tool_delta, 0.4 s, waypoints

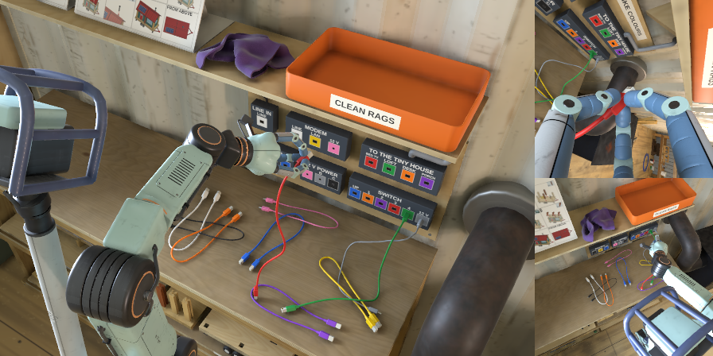R 73 798 885, 80 45 40, 60 -62 -51, 8, tips 0 -13 146, 8 4 144, -12 6 146. Base. Camera 1298, 0 70 72, 100 0 0

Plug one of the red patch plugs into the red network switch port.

R424454628486493453492t499509496i490495494m515490490
